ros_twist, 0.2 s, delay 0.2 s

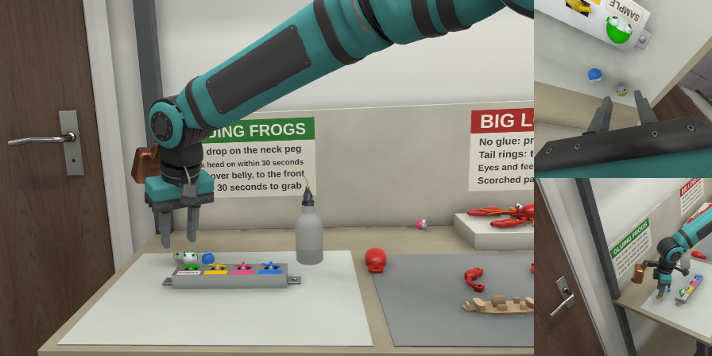R 640 412 852, 26 8 -96, -30 95 0, 39. Camera -199 451 1122, 95 -24 -20, -25 -97 -5

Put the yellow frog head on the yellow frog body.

twist: {linear: {x: 0.011, y: -0.003, z: -0.034}, angular: {x: 0.00, y: 0.00, z: 0.11}}
gripper: {position: 0.039}
